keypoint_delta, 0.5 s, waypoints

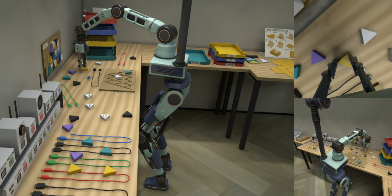R -444 755 2082, 0 100 -1, 36 0 93, 47. Base. Camera 788, 3 43 90, 100 -7 0

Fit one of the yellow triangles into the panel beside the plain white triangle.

R549448469511500501488500499 B500500500
